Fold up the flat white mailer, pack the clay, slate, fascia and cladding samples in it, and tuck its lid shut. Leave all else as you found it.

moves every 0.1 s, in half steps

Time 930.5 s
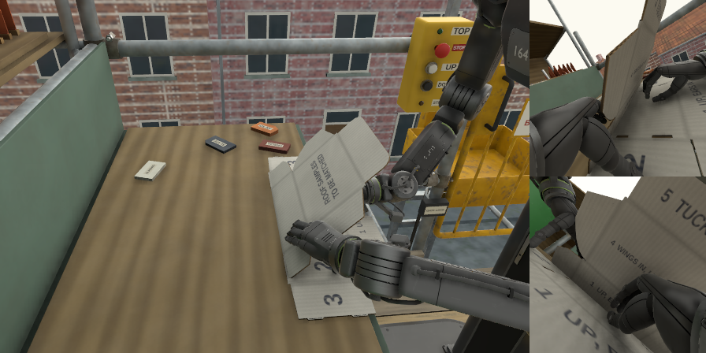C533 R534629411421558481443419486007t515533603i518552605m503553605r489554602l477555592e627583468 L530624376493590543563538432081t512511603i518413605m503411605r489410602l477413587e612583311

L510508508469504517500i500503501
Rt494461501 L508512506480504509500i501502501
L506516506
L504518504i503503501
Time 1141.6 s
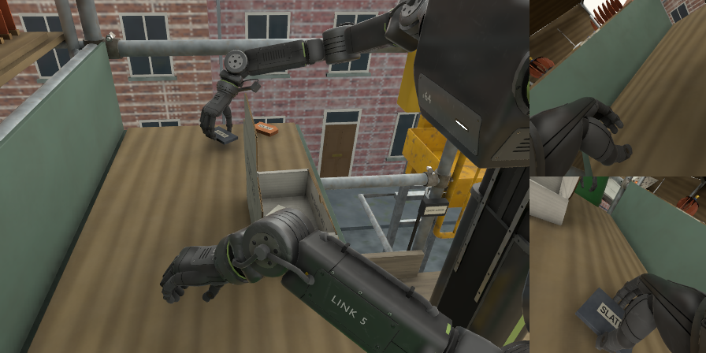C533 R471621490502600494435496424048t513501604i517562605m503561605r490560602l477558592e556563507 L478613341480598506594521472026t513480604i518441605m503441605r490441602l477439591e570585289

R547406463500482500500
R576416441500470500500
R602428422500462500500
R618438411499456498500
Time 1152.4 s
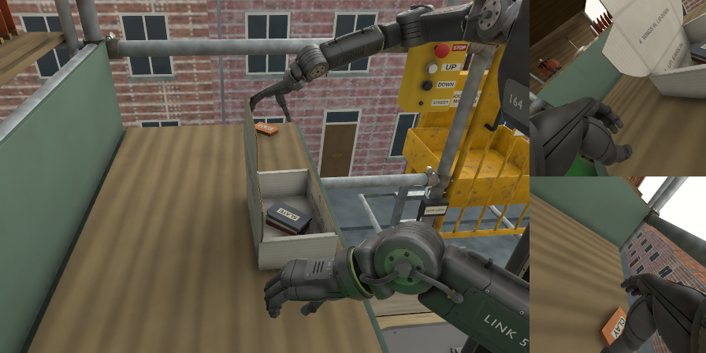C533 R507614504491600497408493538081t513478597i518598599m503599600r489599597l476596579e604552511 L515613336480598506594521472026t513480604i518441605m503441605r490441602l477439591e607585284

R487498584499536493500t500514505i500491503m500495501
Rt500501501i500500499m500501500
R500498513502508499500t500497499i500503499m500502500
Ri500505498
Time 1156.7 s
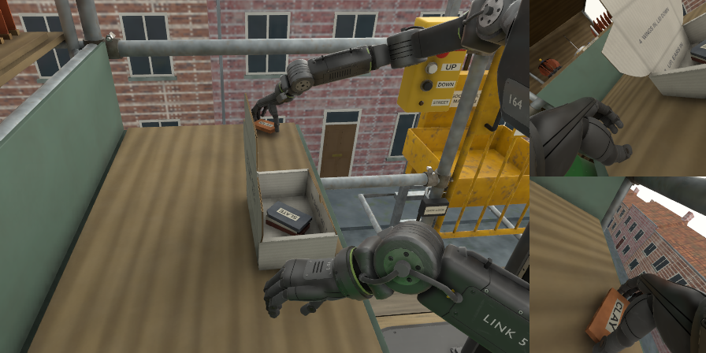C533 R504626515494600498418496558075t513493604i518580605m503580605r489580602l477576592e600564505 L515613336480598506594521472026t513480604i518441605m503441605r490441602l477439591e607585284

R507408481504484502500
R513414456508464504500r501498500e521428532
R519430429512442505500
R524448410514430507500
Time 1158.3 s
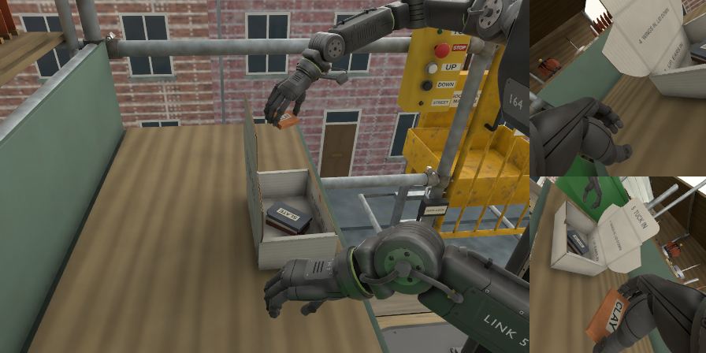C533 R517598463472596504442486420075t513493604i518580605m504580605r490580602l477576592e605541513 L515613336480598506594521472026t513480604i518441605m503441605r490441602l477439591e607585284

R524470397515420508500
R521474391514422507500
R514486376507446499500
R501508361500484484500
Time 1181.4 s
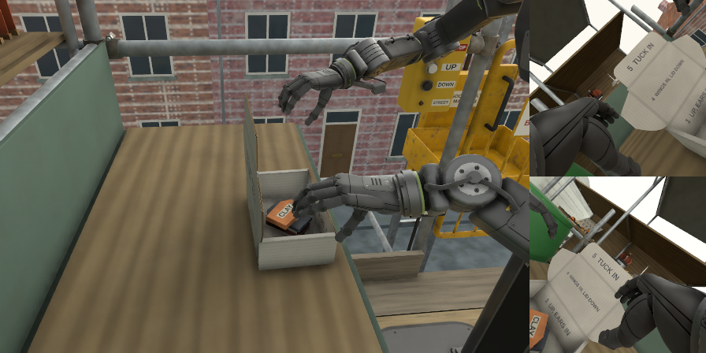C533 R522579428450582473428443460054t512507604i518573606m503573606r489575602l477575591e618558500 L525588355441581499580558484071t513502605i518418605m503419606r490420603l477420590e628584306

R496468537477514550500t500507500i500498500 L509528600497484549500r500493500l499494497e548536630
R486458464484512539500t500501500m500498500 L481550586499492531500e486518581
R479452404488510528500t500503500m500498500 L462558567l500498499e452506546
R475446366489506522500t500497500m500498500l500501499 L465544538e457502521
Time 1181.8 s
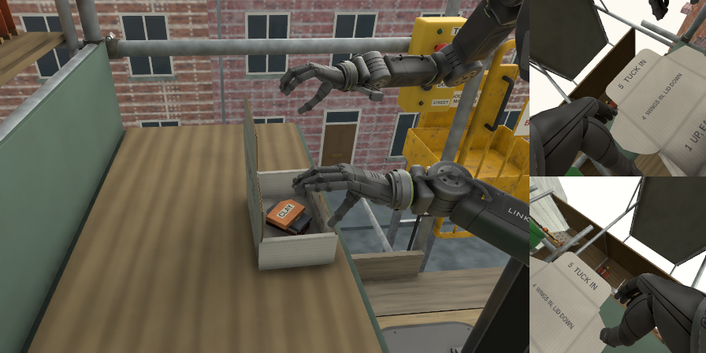C533 R519572430427560468446420474049t512510604i518571606m504572606r489571602l477573592e627572487 L524593372422562492562577489081t513510603i518411604m503411606r489410603l476412586e631589323

R476444354491504518500
R481446365492504515500l500499500
R486452385494502513500l500499500
R492468424
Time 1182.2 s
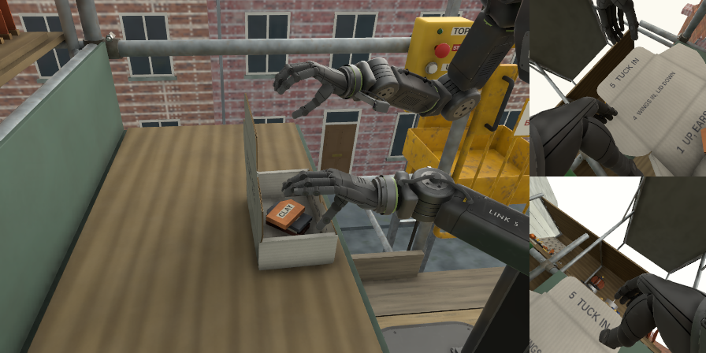C533 R515564410421553468452415479050t512508604i518571606m504571606r489571602l477573592e620584466 L522597374422562493562578489081t513510603i518411604m503411606r489410603l477412586e628589324

R496482460
R500494486
hold
hold
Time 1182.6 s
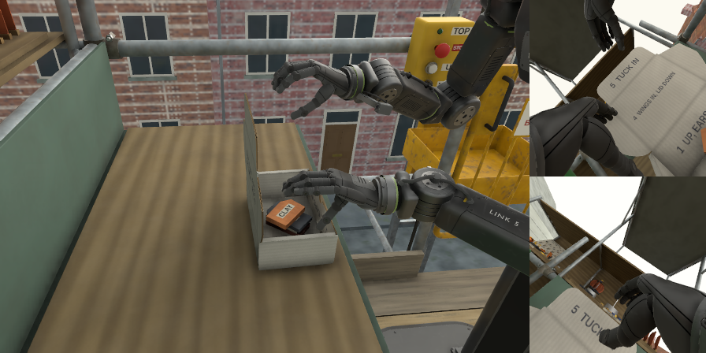C533 R514561403420550467454413480051t512508604i518571606m504571606r489571602l477573592e618586461 L522597374422562493562578489081t513510603i518411604m503411606r489410603l477412586e628589324

hold
hold
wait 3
Re495496509
Re483488533
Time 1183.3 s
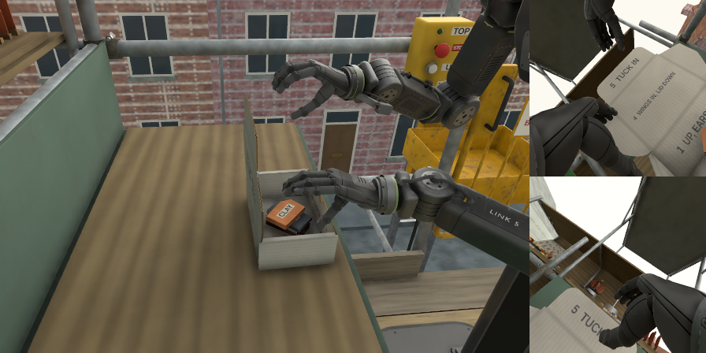C533 R515561403420550467454413481051t512508604i518571606m504571606r489571602l477573592e618586462 L522596374422562493562578489081t513510603i518411604m503411606r489410603l477412586e628589324

Re470476557
Re457464573
Re448454581
Re438444584
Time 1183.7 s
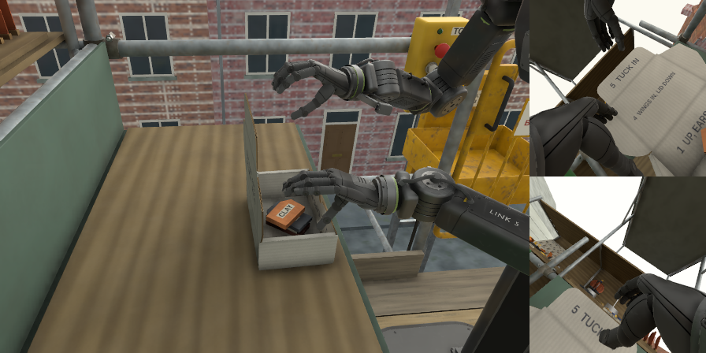C533 R515561403420550467454414480051t512508604i518571606m504571606r489571602l477573592e612581472 L522596374422562493562578489081t513510603i518411604m503411606r489410603l477412586e628589324

Re430434586
Re424422583 L502498498
Re431426565
hold
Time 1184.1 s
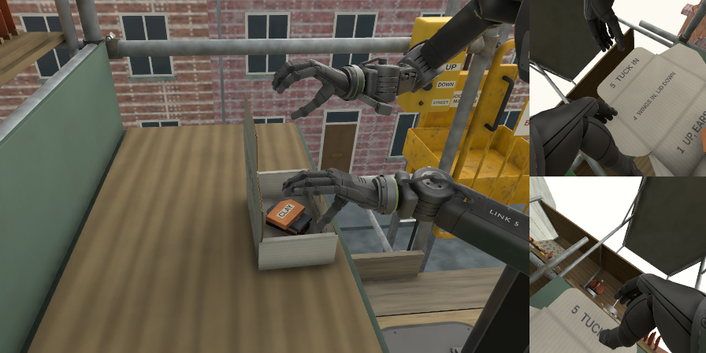C533 R515561403420550467454413480051t512508604i518571606m504571606r489571602l477573592e600570485 L522596374422562493562578489081t513510603i518411604m503411606r489410603l477412586e628589324

hold
hold
R504498497500500500500
R502498500
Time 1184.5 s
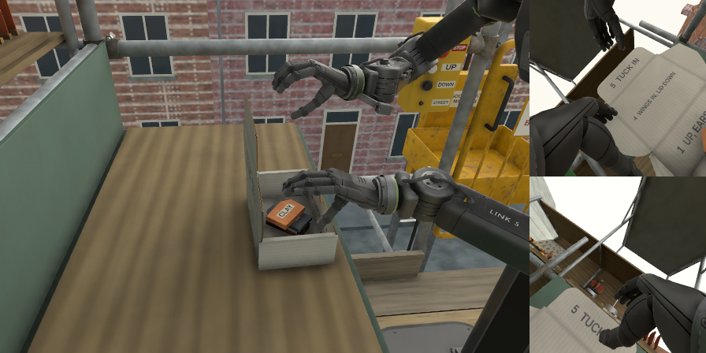C533 R515561403420550467454413481051t512508604i518571606m504571606r489571602l477573592e598567487 L522596373422562493562578489081t513510603i518411604m503411606r489410603l477412586e628589324

hold
R489502492 L492504499
R464508473e469512468 L474510502
R441516456e454520448 L458518502
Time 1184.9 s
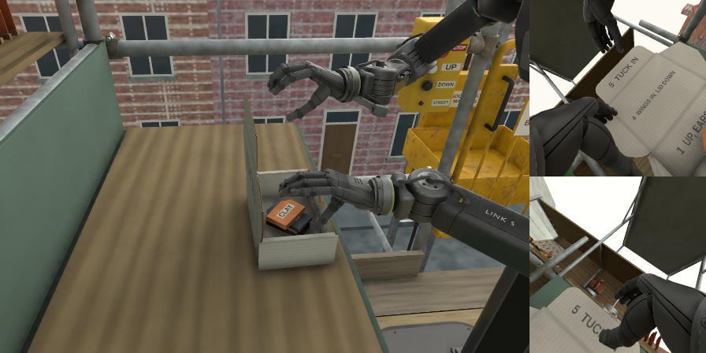C533 R511562401420550467454413481051t512508604i518571606m504571606r489571602l477573592e596568485 L519597374421561493562578489081t513510603i518411604m503411606r489410603l477412586e627589325

R428524452e450522437 L456524503
R441532460e465522445 L464526501
R474536478e493520465 L482524501
R511534492e516518487 L494518501
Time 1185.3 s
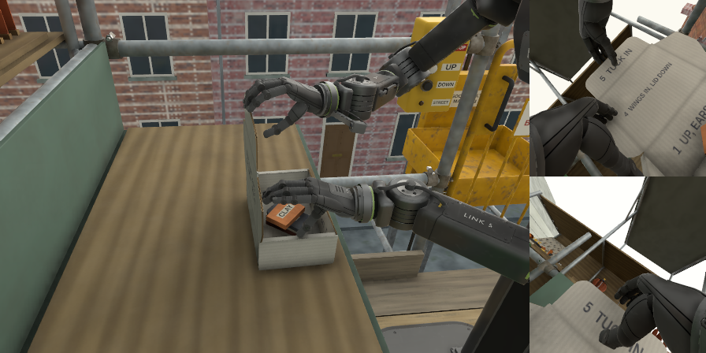C533 R502567395420550467454413481051t512508604i518571606m504571606r489571602l477573592e591571477 L513602374422562493562578489081t512510603i518411604m503411606r489410603l477412586e622588327

R539530504e533514503 L502512502
R552526506e540512510 Lt501501500
R554528508i500498500e543510514
R552532506i500495499m500495499e545510513 L498504498t502505499
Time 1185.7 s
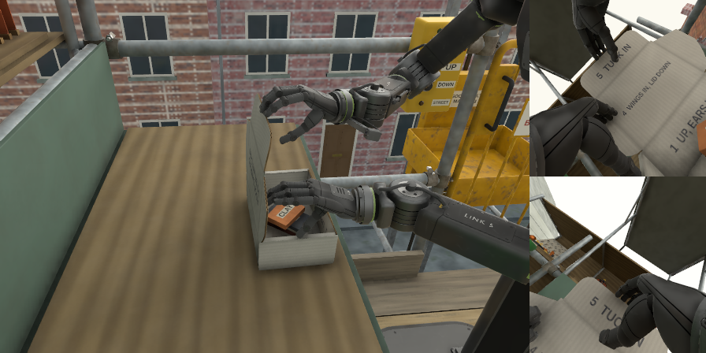C533 R510570396419549467455413481056t512508604i518576605m503576606r489574602l477573592e597573478 L514602374421561493562578489081t511507604i518411604m503411606r490410603l477412586e621588327

R549540505i500493500m500492499e544510511
R545546503i500493500m500489499r500494501 Lt503507498r500500499
R537556502i500492500m500487499r500492501 Lm500499499
R524562500i500491500m500487499r501492500 Lt503507498
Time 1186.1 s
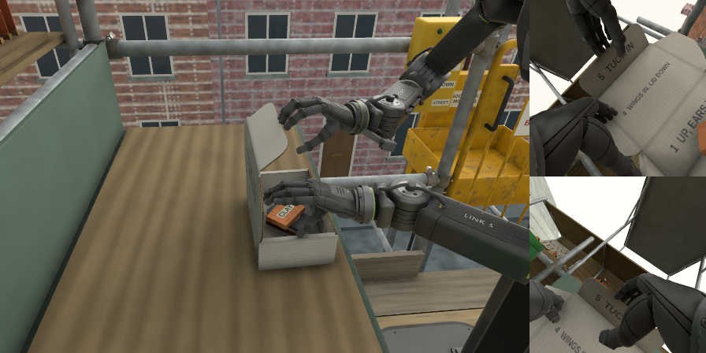C533 R518577397419549467455413481052t512508604i518569605m503575605r489572602l477573592e604575479 L514602374422562493562578489081t511507604i518411604m503410605r490410602l477412586e621588327

R508564497i500497500m500487499r501493500 Lt504508498
R493562495i500502500 Lt504508497
R481560493m500491499 L500504498500500500500t504509497
R477548493i500503500r500501500 Lm500500501
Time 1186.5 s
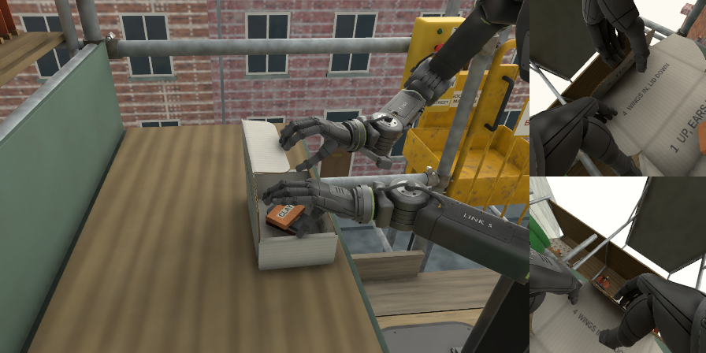C533 R517587397419549467455413481047t512508605i518569605m503566604r490567602l477573592e607578477 L514602374422562493562577489081t512508604i518411604m503410605r490410602l477412586e621588327

R483532495m501496500r499503500 Lt505510497
Rm501499501r499504500
Rm501501501
Rm500502501r500502500 Lt505510497
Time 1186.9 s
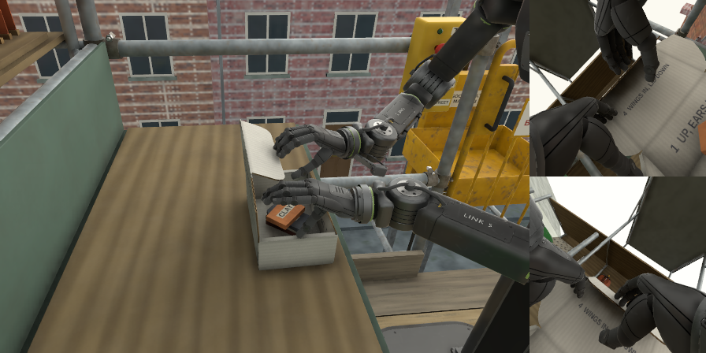C533 R516589396420550467454413481048t512508605i518570605m504566605r489570602l477573592e606578475 L513602374422562493562577489081t512509604i518411604m503410606r490410602l477412586e621588327

Lt504510496
Rm500502500 Lt504511496
Rm500502500
Lt504511496
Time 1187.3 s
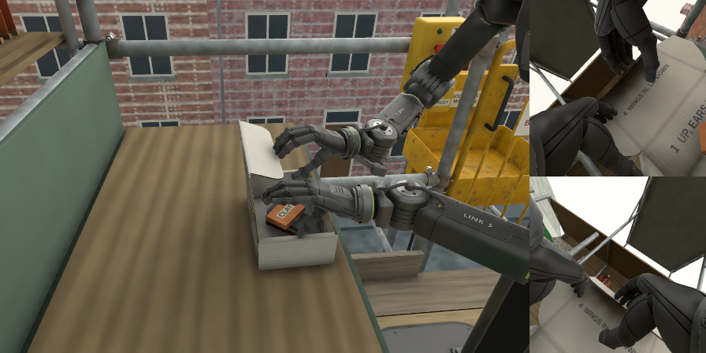C533 R516590396420550467454413481050t512508605i518570605m503570605r489571602l477573592e606578475 L513602374422562493562577489081t513509604i518411604m503410606r490410602l477412586e621588327

Rm500501500
Rm500501501 Lt504511495
hold
R502498500t500502500i500497500r500498500l500497500 Lt502502500i500502501m500503500r500504501l500502501
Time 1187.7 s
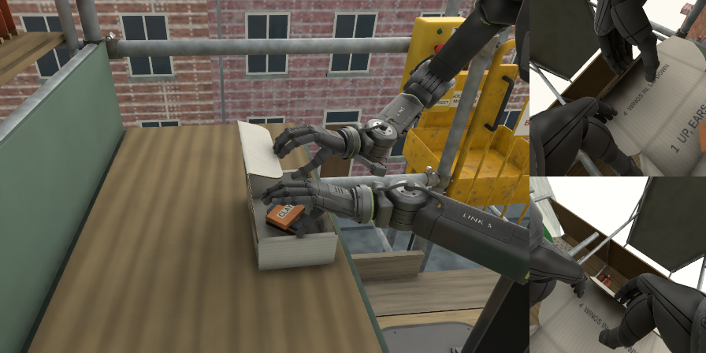C533 R516590396420550467454413481051t512508605i518570605m503572606r489571602l477573592e606578475 L513602374422562493562577489081t513509604i518411604m503410606r490410602l477412586e621588327

R516490502500500498500t500508500i500492500m500499500r500492500l500492500 L513492490504500499500t501492501i500507501m500508500r500509501l500506503e504498483
R533478505499500496500t500512500i500488500m500499499r500488500l500488500 L521478481511500494500t500489501i500512501m500512500r500513500l500508504e514498470
R540472510503502479500t500505500i500495500r500495500l500497500e510480537 L523466468526502488500i500512500m500511499r500511500e518496459
R539472514504502463500t501506499i500497500m500495500l500498500e487464550 L523462462543502479500i500511500m500511500r500511500l500506503e519496455
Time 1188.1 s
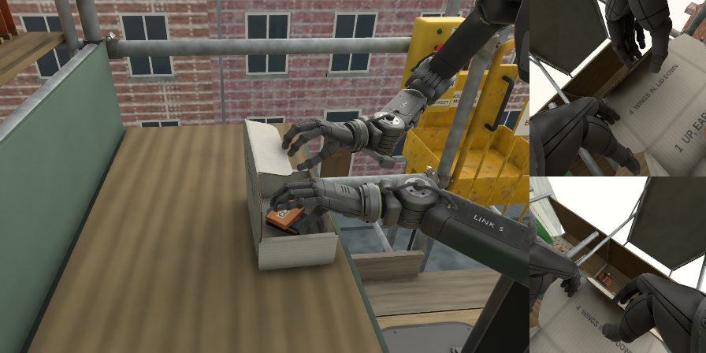C533 R520586398423555468449416481037t513517605i518561605m503571605r490564603l477564592e608577478 L516599371425566499566575495061t513497607i518425605m503423605r490424602l477420590e623588323

R533478517508500444500t501505499i500498500m500494500r500498499l500498500 L518462459555504473500t500497499i500511500m500512500r500512500l500509502e512492448
R529484520510498434500t500505499r500498499 L514464457560504471500t500497498i500512500m500512500r500512500l500513502e505488441
R527488520511498427500t500505499i500497499m500496499r500499500l500497500 L514464457562504470500t500493499i500511500m500512500r500512500l500513500e502484435
R525490520511498424500m500497500l500498500 L513464455564504470500t500490500i500505500m500505500r500505500l500511500
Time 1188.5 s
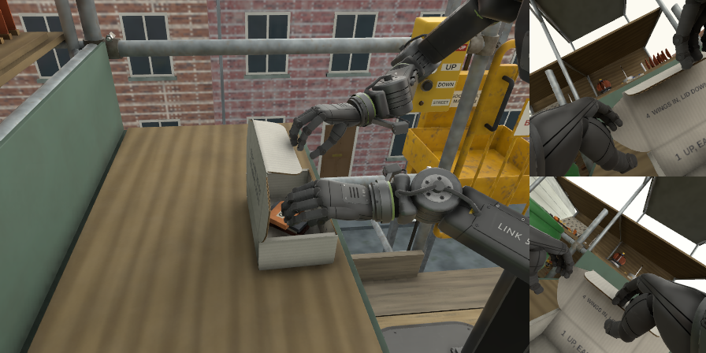C533 R525584401447580472423441477026t513523603i518558605m504565605r490563602l477560592e600568487 L519594365436573524577561518041t513492604i517439606m503438605r490439602l477435592e624586314

R522490527507500424500t500503500i500497500m500496500r500499500 L515464455564504470500t500489500i500505500m500505500r500505500l500504500
R518488536501500427500t500504500i500497500m500497500 L516466457564506470500t500489500m500504500r500502500l500503500
R500486563484506436500t499497501i500501501m500499500r500498500 L516466457564506468500t500494499i500507499m500504499l500502500
R475484591466514447500m500496500r500495500 L510468458562506468500t500499500i500501500m500502500l500501500
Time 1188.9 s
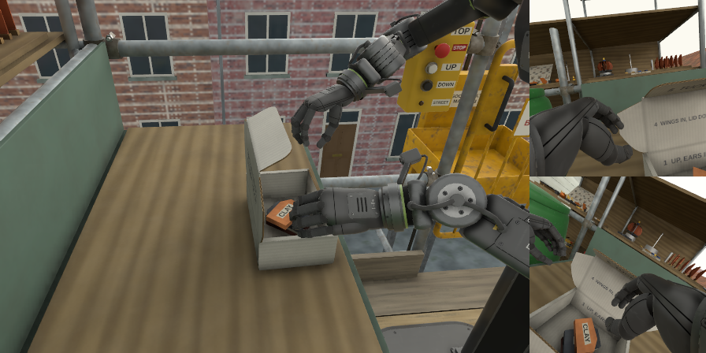C533 R528583407478594472407472478021t513525603i518556605m504562605r490562602l477560592e591557493 L521589359448570549586540532026t513481604i517443605m504442605r490442602l477439592e624582302

R457484614451522457500t500501500i500499500m500499500 L486468462555504473500t500498500i500501500l500501500
R446484626442528464500t501514496i500492498m500497499r500497500 L459470470543504479500t501487497i500505498m500503499
R441486630440530467500t500498500i500501500m500498500 L436474479526502488500t500499500i500499500m499500500e435470473
R437486631439532471500 L429478487t500501500m500499500
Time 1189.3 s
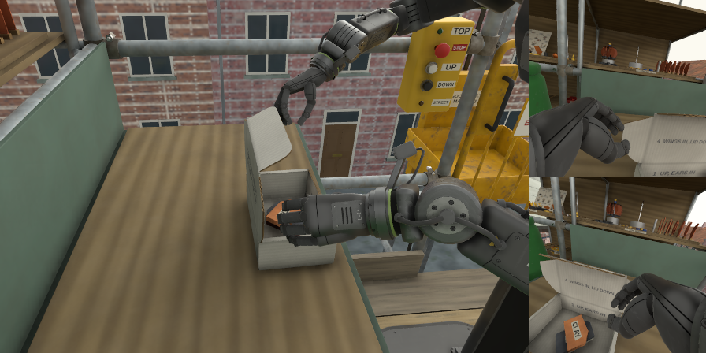C533 R520581425495585447400491496013t513530602i518553604m504559604r490558602l477560592e597542505 L516584355458560568590519538016t513474603i517447604m503444605r490442602l477440592e619577294

R425492619443528484500i500505501 L446486492506500497500t499505501
R412498602448524502500t500496501
R405506567461516522500
R408514536475510536500
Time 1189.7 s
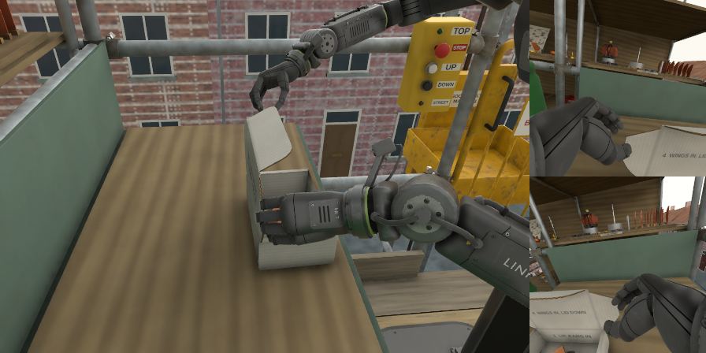C533 R504580443487564424401494511025t513521604i518558605m504558605r490558602l477560592e598537507 L509582354459559570591517539024t513479604i518443605m504442605r490442602l477440592e612574294

R433514512489506532500 L502498500
R464512501
hold
hold
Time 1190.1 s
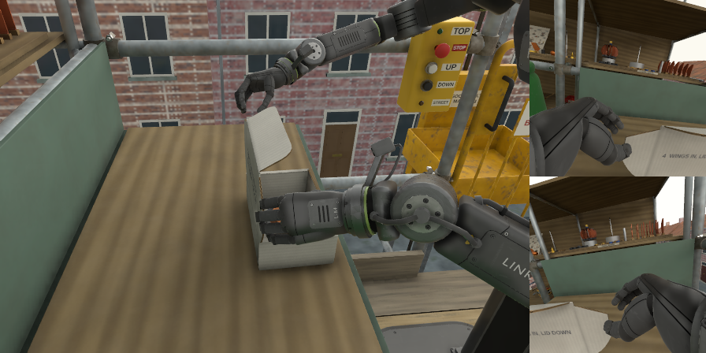C533 R497582444479560422402483513025t513521604i518558605m504558605r490558602l477560592e596545503 L509582354459559570591517539024t513479604i518443605m504442605r490442602l477440592e612575294

hold
hold
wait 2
R503498495
hold
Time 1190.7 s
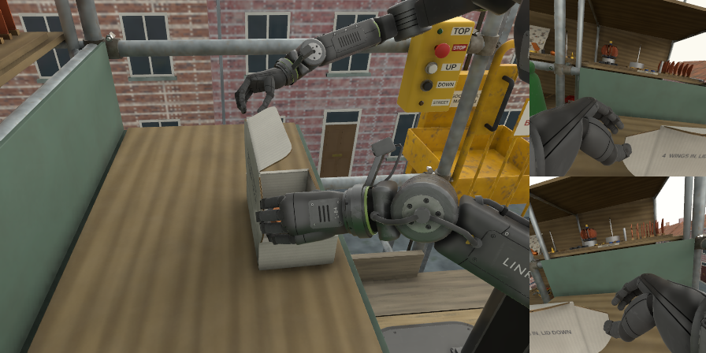C533 R497582444479560422402483513025t513521604i518558605m504558605r490558602l477560592e596545503 L509582354459559570591517539024t513479604i518443605m504442605r490442602l477440592e612575294

hold
hold
R500506488t500502500i500498500m500499500r500498500l500498500 L497508509t500498500i500502500m500502500r500503500l500502500
R498514476t500505500i500495500m500496500r500495500l500495500 L493516517t500496500i500505500m500505500r500505500l500505500
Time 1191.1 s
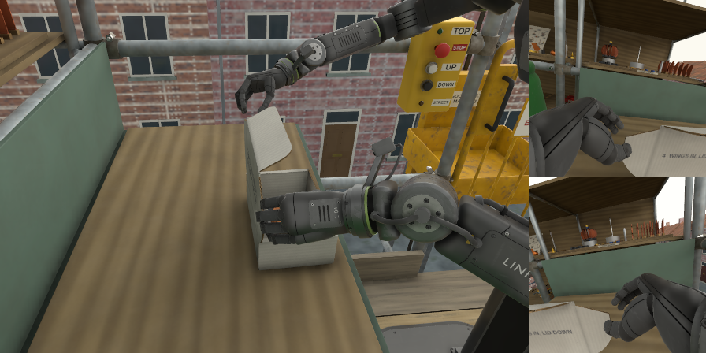C533 R497582443479559422402483513025t513521604i518558605m504558605r490558602l477559592e596545503 L509582354459559570591517539024t513479604i518443605m504442605r490442602l477440592e612575294

R495520468 L488522524t500496500i500505500r500505500l500505500
R495522466t500504500i500495500m500496500r500495500l500495500e479514483 L486524526t500496500i500505500m500505500r500506500l500505500
R495522466t500504500i500495500m500496500r500495500l500495500e479514483 L486524528t500497500i500505500m500505500r500506500l500505500
R497522468t500504500i500495500m500496500r500495500l500495500e481514483 L488522526500502500500t500497500i500505500m500505500r500506500l500505500
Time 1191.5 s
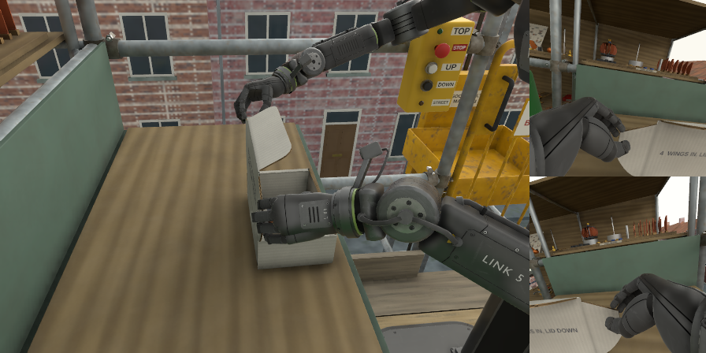C533 R496586438479559422402483513013t513526604i518551605m504553605r490551602l477553592e593547501 L507586358459559570591517539012t513474604i518449606m503449605r490450602l477447592e610577299

R498516476t500504500i500495500m500501500r500495500l500495500 L493516519t500497500i500506500m500505500r500506500l500505500
Rt500504500i500495500r500495500l500495500 Lt500496500i500506500m500505500r500506500l500505500
Rt500504500i500495500r500495500l500495500 Lt500496500i500506499m500505500l500505500
Rt500504500i500495500r500495500l500501500 Lt500496500i499505499m500505500l500505500
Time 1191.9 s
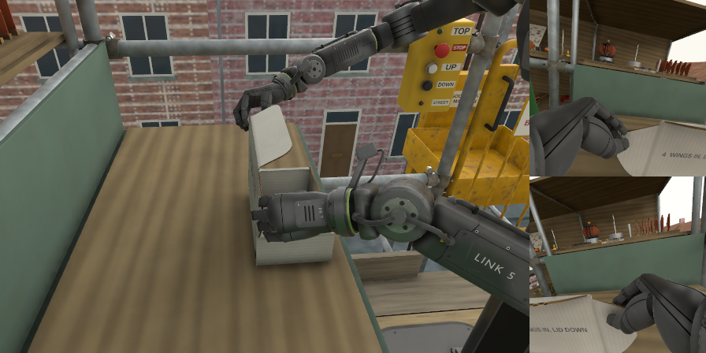C533 R496588434479560423402483513006t513531605i518545606m504554605r489545602l477547592e592549499 L506586360459558570591518538003t513470604i518455606m503454605r490457603l477453592e609577300

R504502501500504500500t500504499i500497499m500499500r500499500l500499500 L506514511498494498500t500496500m500504500l500503500
R510502498500510500500t501514495i499493497m500496499r500498499e518516499 L512514512500488498500t500496500
R519502495498516500500t503523489i499488494m500494498 L519514517500480498500t500496500
R523502494498524500500t503526487i499488493m500494498r501497499l500498499 L523516521500474498500t500497499
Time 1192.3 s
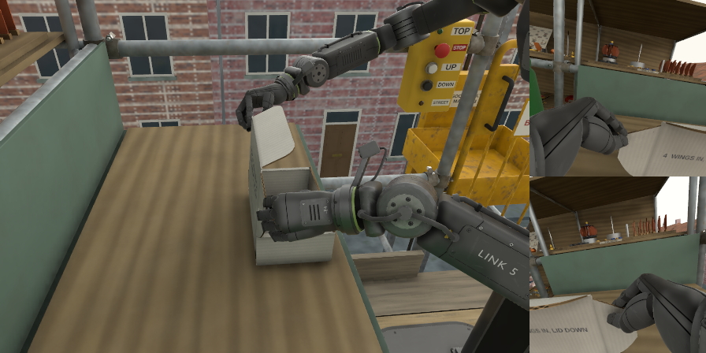C533 R497588434476560424403483517002t512532604i518543606m504550604r489544602l477546592e594551499 L507586360455558567588519543000t513467605i518457605m503457605r490457602l477456592e612580304

R527502492498532502500t504527487i498486493m500494498r501496498 L526516526500468498500t501489496i499506498m500503499
R531502491500538502500t504524488i497484492r501495498 L529516532499464496500t500496498i500503499m500502499e548542600
R534502487500542502500t505522490i497482492r501494497l501498499 L530516536501460496500e542534603
R533502481500544500500i498481491 L526518538501458496500t501494497i499505498m501503499r500505500l500504500e533526596
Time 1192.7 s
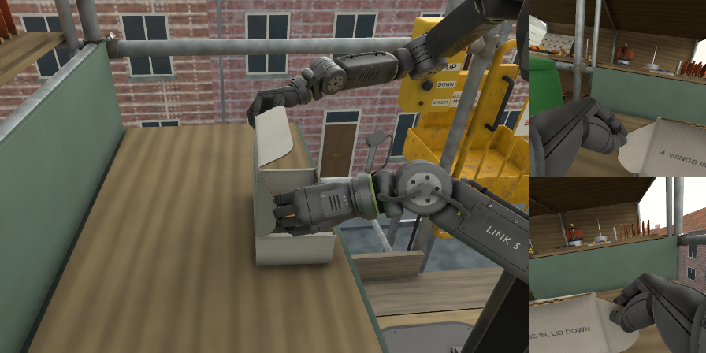C533 R502588434462559429408482534000t511536603i517546606m503547603r489545603l476546591e607569489 L512587363443559557578518559000t512465604i518457605m503458604r490457602l477456592e619586318

R529504475498544500500 L522516539502456498500t502484493i498511495m501505498e524516591
R526506472498542498500 L516516540500458498500t504476488i498516493m501506497e512510581
R521506468500534498500 L511512535500466498500e502504564
R515506467500524498500 L507512531500476498500e495500543
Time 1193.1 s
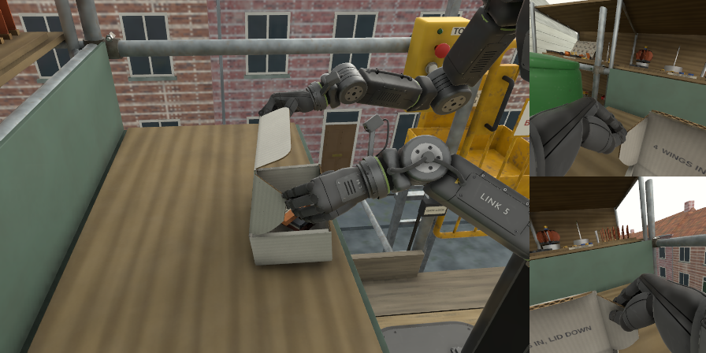C533 R506588432446559440419482555000t512536603i518547607m503547603r490544602l477545591e617582470 L515587369431559543562518576000t513461602i517456606m504459604r490462603l477460592e622588331

R508504470 L501510522e489498520
R504506475t504520490i498477489r500497498l500501501 L498510514t503482491i498516493e486498504
Lt502487494i499513495m500504499e489498496
R500502490 Lt501493497i498509496m500502499
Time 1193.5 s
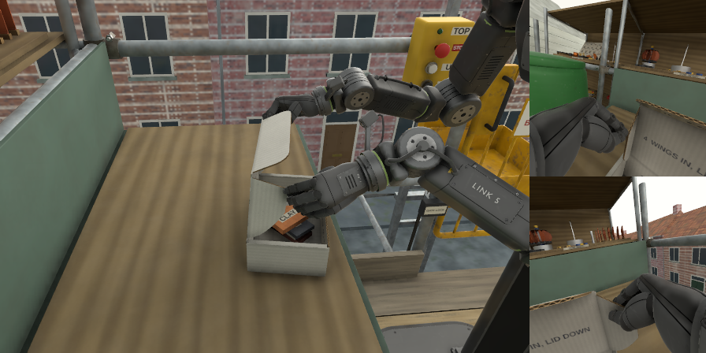C533 R507588428443559443422482560000t513536603i518546606m503547603r489545602l477546592e619585463 L515589371429559539558517579000t513460602i520458606m504459604r490462602l477460592e621588333

L500500500500500500500t501497500i497506498m500502500
Lt501497499i497504498
Ri498479490l500499500
Li499505498m500503499
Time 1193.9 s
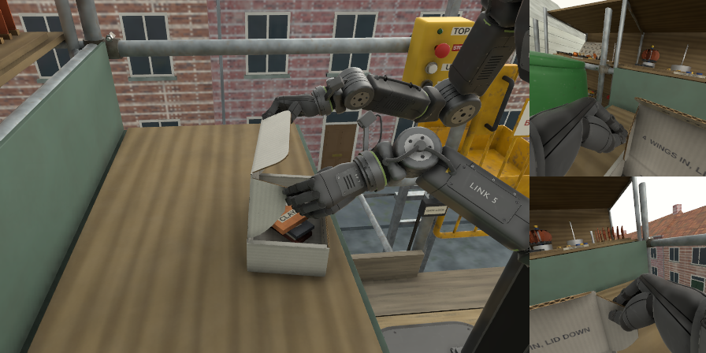C533 R507588428443559443422483560000t513536603i518546606m503547603r489545602l477546592e619585463 L515589372429559539558517579000t511463603i518459605m504459605r490462602l477460592e620588333

hold
hold
Rl501498499 Lt502494498
hold
hold
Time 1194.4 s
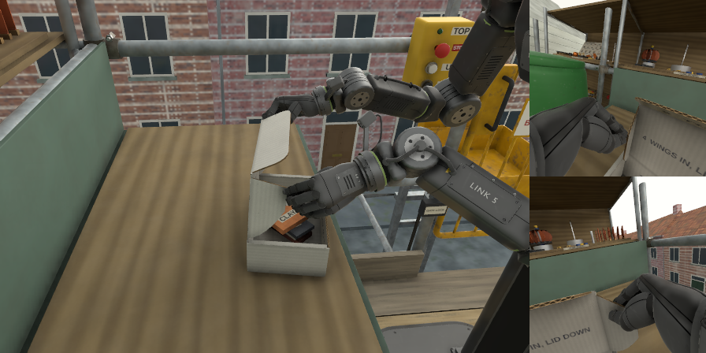C533 R507588428443559443422483560000t513536603i517546606m503546603r489545602l477544591e619585463 L515589372429559539558517579000t511463604i518459605m503460605r490462602l477460592e620588333

Ri499478490m500497499l499500500
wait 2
Lt501497499i500502499m500501499
Ri499478489l501499500 Lt501498499
hold
Lm500501500
hold
Li500501500
Lt501498499
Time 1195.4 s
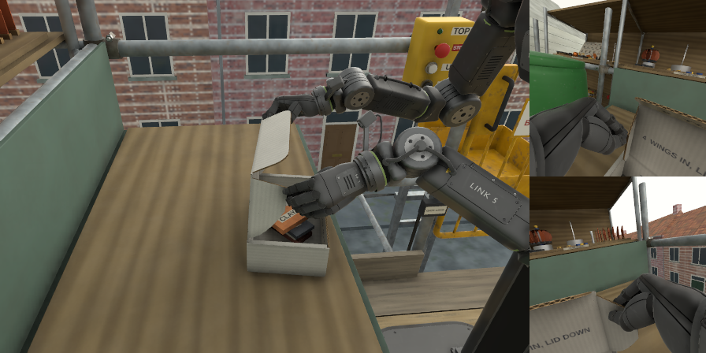C533 R507588428443559443422483560000t513536603i517545606m503546603r489544602l477544592e619585463 L515589372429559539558517579000t511464603i519459605m503460605r490462602l477460592e620588333

hold
Rt504520491r501497499l500499500 Lt500498499
hold
L507500493t500499499i500501499m500500499r500499500
L519500481t500504500i501496501m500495500r499494500l499496500e510502470
L533500467498502500500t500511501i501488502m499488501r500489500l498485501e521502454
L541502461494506503500t500514501i501488501m499485501r499482501l500483500e529500441
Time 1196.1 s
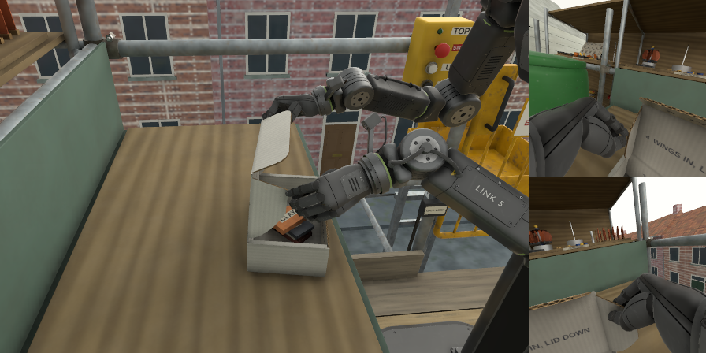C533 R507588428443559443422483560000t513535604i517545606m503546603r490544602l476544592e619585463 L517589369429559539558518579000t511468603i519456606m503455605r489457602l476455592e622588329

L537506464490514503500i500486500m500489500r500487500
L527510478485522506500i499490497
L515512490479530507500i499495499
L508514497475534508500t501500501i499499500
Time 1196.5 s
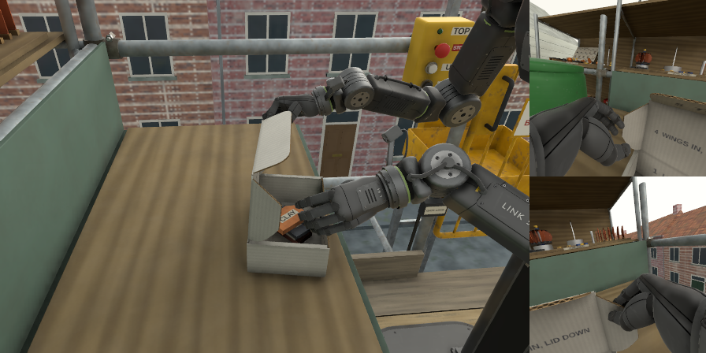C533 R507588428443559443422483560000t513535604i517545606m503546603r490544602l476544592e619585463 L522590365432561541566525571023t512478604i519442605m503444605r489444602l477443592e626588319

L504516499473536510500
L504516501473538510500
L504516501473538510500t501499500i499501500
L504514501473538508500
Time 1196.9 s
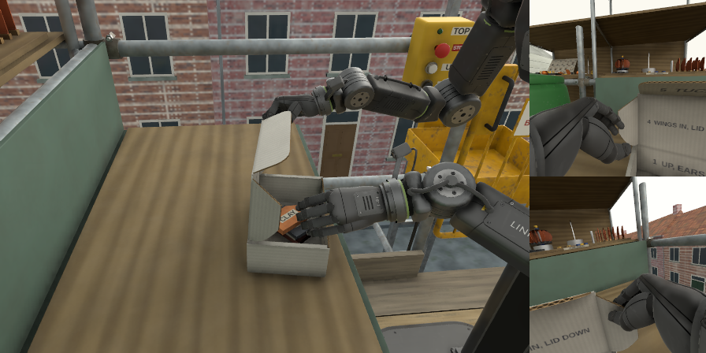C533 R507588428443559443422483560000t513535604i517545606m503546603r490544602l476544592e619585463 L523593366438564545577539551022t512478605i518443606m503444605r489444602l477443592e625585309

L502514502473536508500t500499500
L502514502473536510500e473470441
L503514504473538510500
L504516501473538510500
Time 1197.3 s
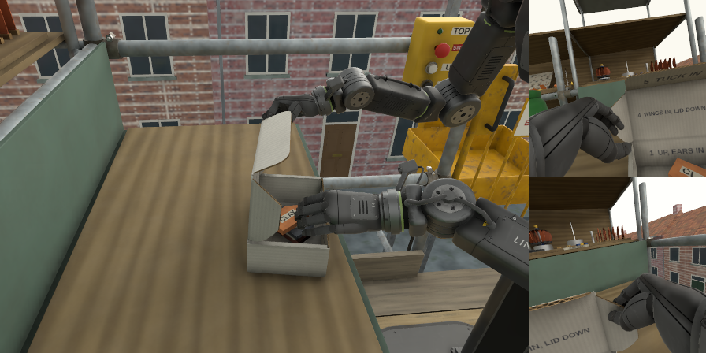C533 R507588428443559443422483560000t513535604i517545606m503546603r490544602l476544592e619585463 L523595367443568547582548530021t513477605i517444606m503444605r489444602l477443592e621580299

L504516501473538508500
L504514501473536508500
Rm500498498r500498499l501498499 L505514503473536508500
L505514503473536510500
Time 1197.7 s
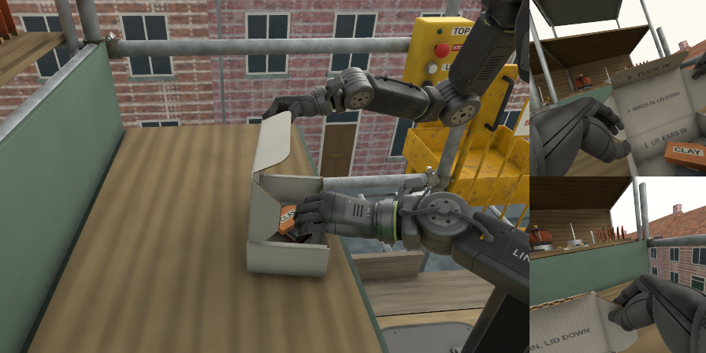C533 R507588428443559443422483560000t513535604i517545606m503546603r490544602l476544592e619585463 L524598367450572547583555504021t513477605i517444606m503444605r489444602l477443592e616575292

L505514503473538510500
L503516504473538510500
L502518502473536508500
L502524502475532508500
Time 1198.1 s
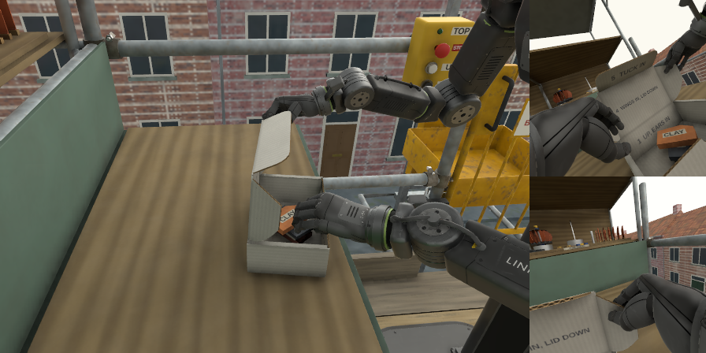C533 R507588428443559443422483560000t513535604i517545606m503546602r490544602l477543591e619585463 L524601368456578545577558475021t513477605i517444606m503444605r489444602l477443592e610568287

L504532501479528507500
L504538499486518504500
L504538499m500501500
L502532500
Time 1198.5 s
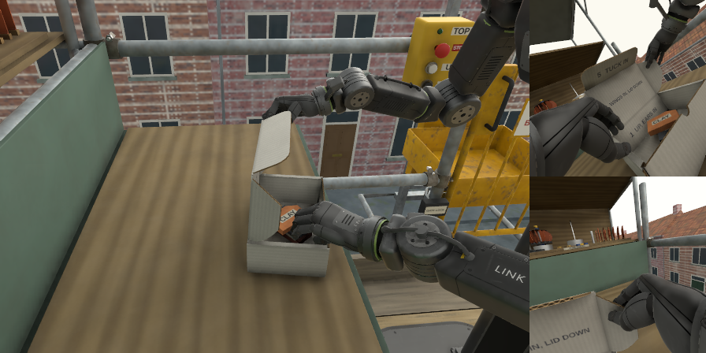C533 R507588428443559443422483560000t513535604i517545606m503546602r490544602l477543591e619585463 L525607368459581543572557460021t513477605i517444606m503444605r489444602l477443592e607566286

L502522500
L502514500
hold
Rt504520491i498478489l500499500 Lt499505501
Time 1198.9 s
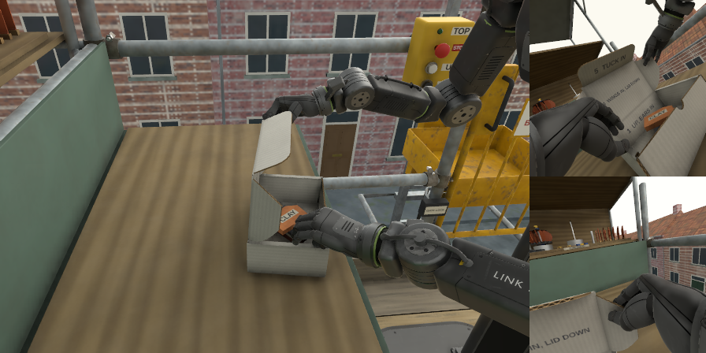C533 R507588428443559443422482560000t513535604i517545606m503546602r490544602l477543591e619585463 L525610368459581543571557460015t513472603i517444606m503445605r489444602l477443592e608568287

Lt499507501
Lt498508502
Lt498509502
R501502494500504500500 Lt498510502
R501502492500510498500 Lt498511502
